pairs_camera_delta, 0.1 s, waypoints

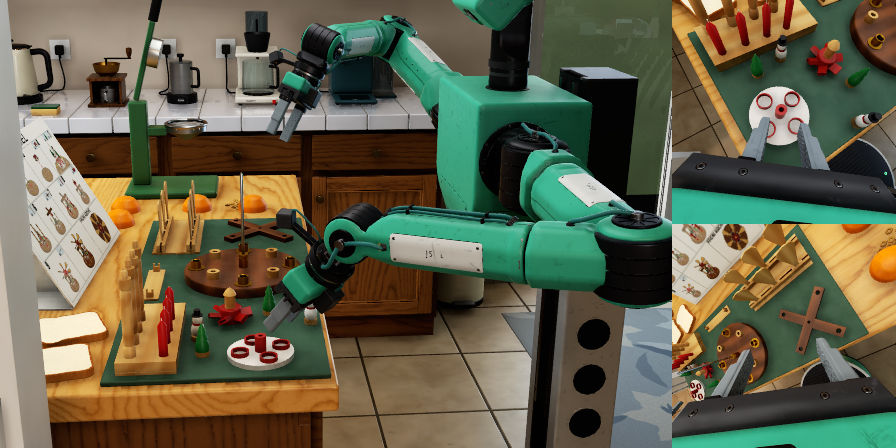R -121 -196 1926, -44 90 4, 26 8 96, 80. L -82 142 1367, -53 62 58, 57 -25 78, 36. Base. Camera 632, 1 -95 -30

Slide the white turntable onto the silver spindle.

R: position x=-1 y=+0 z=-1 rotation rx=+0.4 ry=+0.2 rz=+0.1 | L: position x=+0 y=+0 z=+0 rotation rx=+0.1 ry=+0.2 rz=+0.2 | base forward=+0 left=+0 turn_left=+0.0
